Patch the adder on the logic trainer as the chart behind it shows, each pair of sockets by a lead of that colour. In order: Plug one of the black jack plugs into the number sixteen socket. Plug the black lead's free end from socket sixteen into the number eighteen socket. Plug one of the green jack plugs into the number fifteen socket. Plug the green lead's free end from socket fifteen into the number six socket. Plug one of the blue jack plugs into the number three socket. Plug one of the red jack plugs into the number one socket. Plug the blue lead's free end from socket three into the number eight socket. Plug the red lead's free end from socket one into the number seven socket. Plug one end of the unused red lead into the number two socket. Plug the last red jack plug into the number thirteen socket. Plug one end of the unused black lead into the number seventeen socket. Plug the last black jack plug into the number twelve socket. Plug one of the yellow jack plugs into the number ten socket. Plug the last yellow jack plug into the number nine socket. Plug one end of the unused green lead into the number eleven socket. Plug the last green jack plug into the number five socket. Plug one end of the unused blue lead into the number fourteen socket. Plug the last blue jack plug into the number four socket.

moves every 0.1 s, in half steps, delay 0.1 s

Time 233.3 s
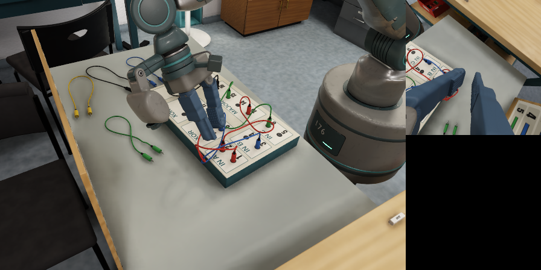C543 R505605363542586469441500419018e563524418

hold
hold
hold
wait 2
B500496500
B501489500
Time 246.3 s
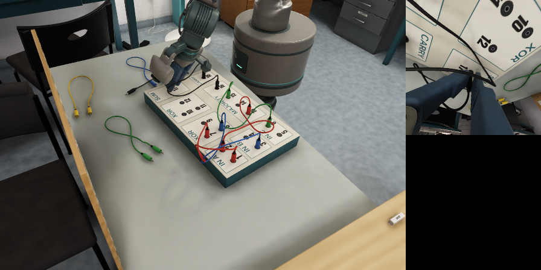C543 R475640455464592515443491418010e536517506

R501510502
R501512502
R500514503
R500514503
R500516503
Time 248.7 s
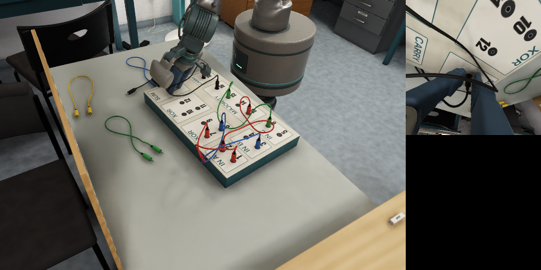C543 R475641454464592515443492418018e536518505

R504402499468514491500
R488416507453522486500
R476442512445526481500
R461466517443530477500
R453474521444534478500
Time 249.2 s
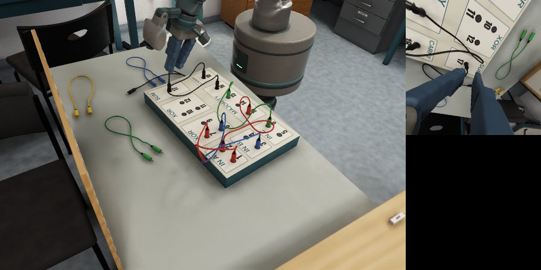C543 R475622454473596492431475432018e539505521

R447482523446536478500
R448486523448536479500
R446490524452536483500
R445492524456536484500
R450498524460536487500
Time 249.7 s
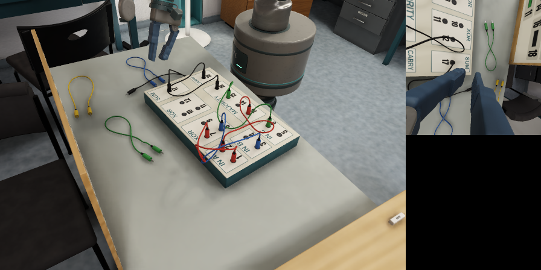C543 R462618459481588456411466470018e533502534

R452500521461536490500
R457504519464534494500
R458508517464532494500
R462512516464532496500
R465520514462534498500
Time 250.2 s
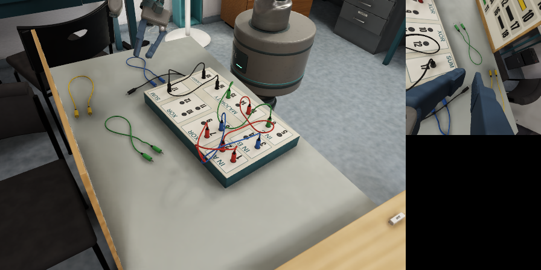C543 R451619464474574438405470504018e526504539

R471526511458536499500
R473538509454538500500
R476556506452538500500
R479574508454534502500
R485584509468522503500
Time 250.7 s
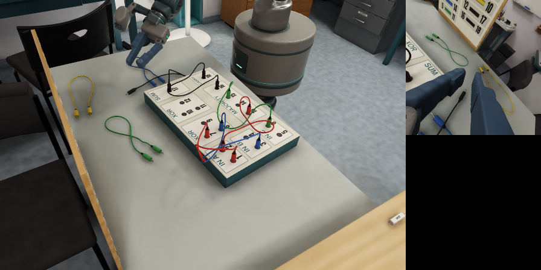C543 R442628467453548426412483545018e513513536

R490580509
R495558504
R499536503
R501514502
R501504502
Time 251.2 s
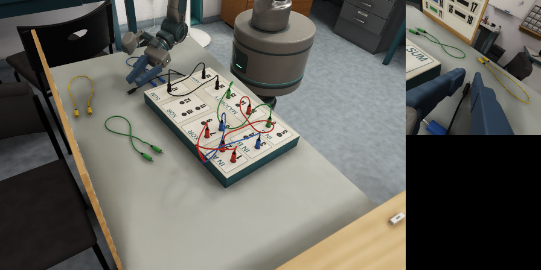C543 R439646469445537425417488555018e499530529

hold
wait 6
R502498499
hold
hold
hold
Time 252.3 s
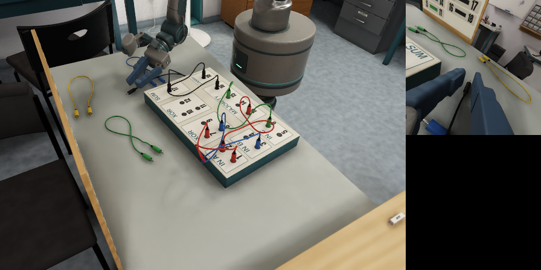C543 R439647468445537425417488555018e498531529

R497504499
R495514497499502498500
R493526498501504497500
R496530499502504499500
R496524501
R499514503
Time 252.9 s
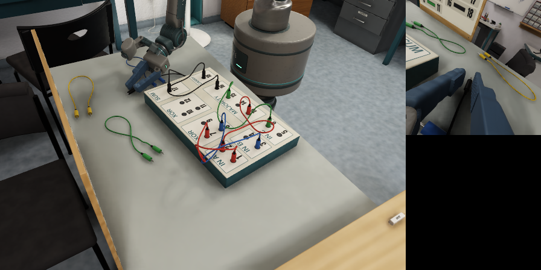C543 R438651468444538426418489557018e496535527

R501504504
hold
hold
R501504504502502499496
hold
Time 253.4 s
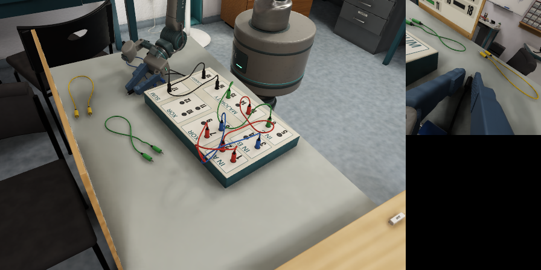C543 R437653468444537426419489557018e495537526

hold
hold
R500502504503500501497
hold
R499502504500500500494
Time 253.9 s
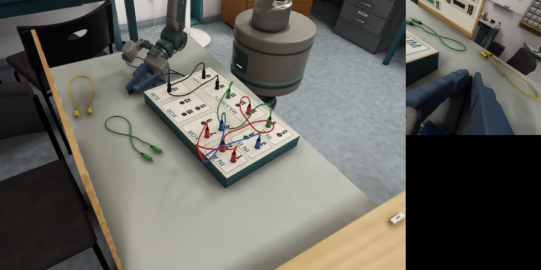C543 R438653468443538427419488557012e495536526

R499502504500500500494
R499502504502500499494
hold
hold
R501498502
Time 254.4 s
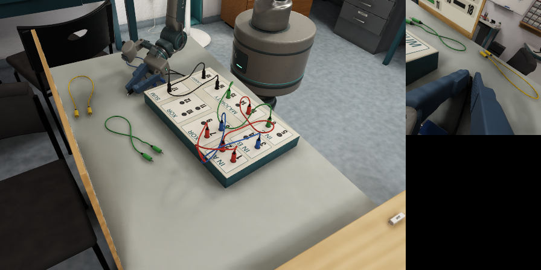C543 R437653468444538427418488557010e495536526

R501492502
R501480502
R501466502
R503456503
R503452501
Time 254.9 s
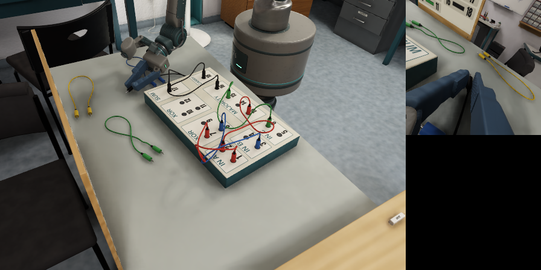C543 R437650468443538427419488557010e497534527

R501460502
R500474500
hold
hold
R503498501
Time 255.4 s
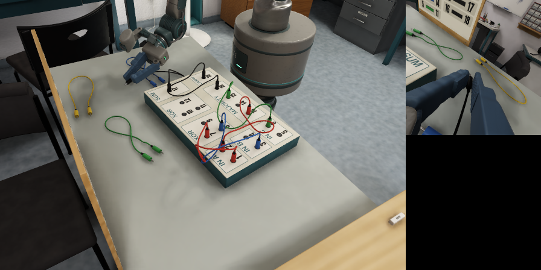C543 R437643468443538427419488557010e501527529

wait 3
R501482502
R501464502
R504436501
R508418497501496497500
R513416493507484489500
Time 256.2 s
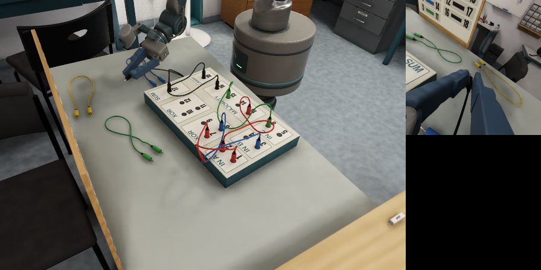C543 R437638468443538427419488557010e505523531

R516432492514474478500
R519452493518468474500
R522470492520468473500
R527480488519470476500
R534484483518470474500
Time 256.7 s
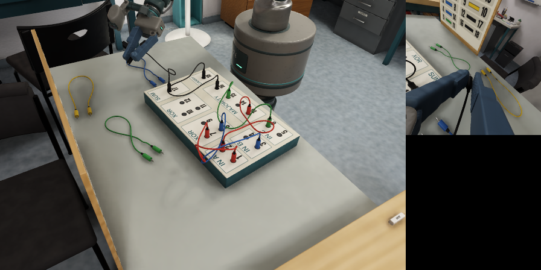C543 R441622466466554423408498539010e515510539

R545488477520466474500
R554490473524462471500
R570496462530460469500
R583498455537460468500
R595502444543462476500
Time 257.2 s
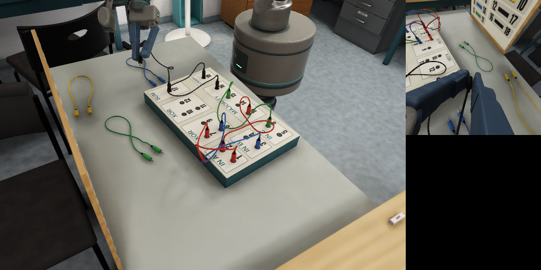C543 R452619459503571430402515511010e516511537

R600504441550466487500
R596506443557474500500
R583504452560482513500
R564508462558486522500
R549510471557490527500
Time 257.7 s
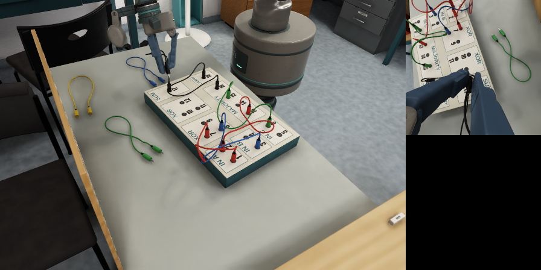C543 R473620446524591465403524496010e522514520

R534520482556492529500
R522528491555492530500
R510534501553492529500
R504538504546494525500
R502546506533496518500
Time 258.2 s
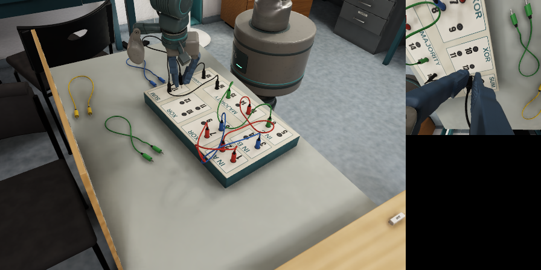C543 R484627439500598518400502493010e531524501

R502552504517496509500
R502542504
R502528504
R502512502500500500500
hold
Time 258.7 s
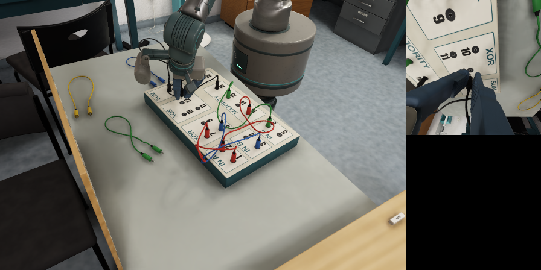C543 R484637440492594533401495491010e531533492

hold
hold
hold
hold
hold
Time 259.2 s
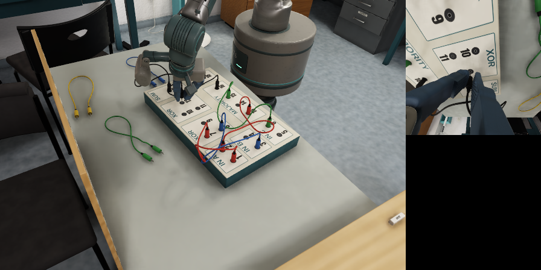C543 R484638440492594534401495491010e531533492

hold
hold
R500496504
hold
hold
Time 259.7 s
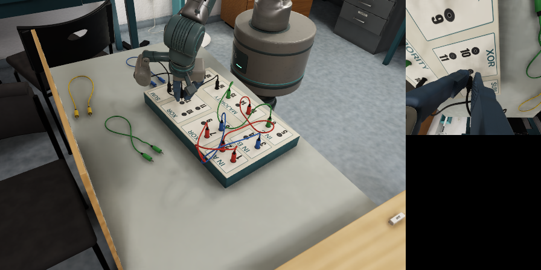C543 R484638440492594534401495491010e531533492

hold
hold
hold
hold
R504502502
R504506502
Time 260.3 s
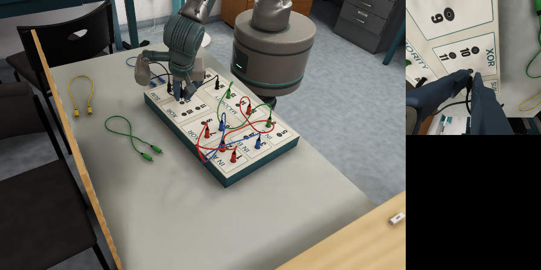C543 R484638440492594534401495491010e531533492

R504510502
R502508502
R502508502
R502508502
R502510504
